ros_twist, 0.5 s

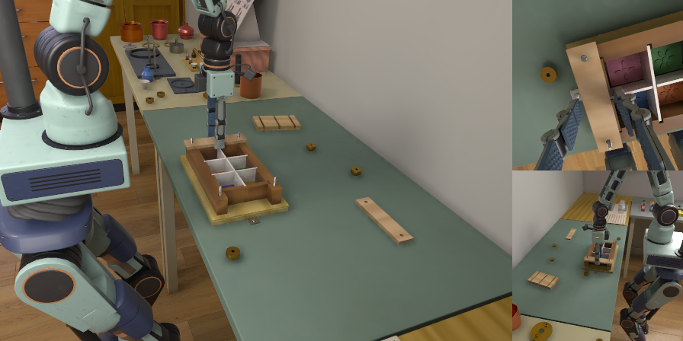R 343 118 77, 0 0 -100, 0 -100 0, 50. Base. Camera 39 -813 564, 36 78 -51, 92 -38 6

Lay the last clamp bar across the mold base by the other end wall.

twist: {linear: {x: 0.034, y: -0.044, z: 0.077}, angular: {x: 0.00, y: 0.00, z: -0.19}}
gripper: {position: 0.056}
cmd_vel: {linear: {x: 0.000, y: 0.000}, angular: {z: 0.000}}
